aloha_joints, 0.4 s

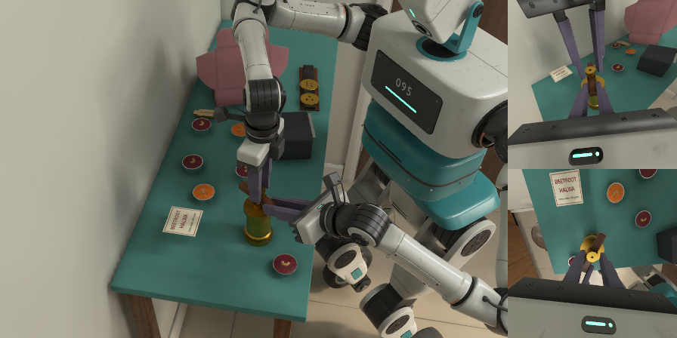R joints 108 17 -100 87 -72 87 122, 467 -41 165, 0 0 -100, -81 -59 0, 36. L joints 41 42 -44 119 -102 54 -17, 455 -1 143, 27 -82 -50, -95 -31 0, 19. Torso joints 319. Base. Camera 859 625 1025, -34 -61 -72, -88 48 1
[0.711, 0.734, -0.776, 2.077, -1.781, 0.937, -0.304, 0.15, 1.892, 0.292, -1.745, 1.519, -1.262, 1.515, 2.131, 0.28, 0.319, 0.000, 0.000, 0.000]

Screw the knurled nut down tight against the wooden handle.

[0.710, 0.734, -0.776, 2.077, -1.781, 0.937, -0.305, 0.00, 1.836, 0.300, -1.671, 1.521, -1.319, 1.566, 1.316, 0.28, 0.319, 0.000, 0.000, 0.000]
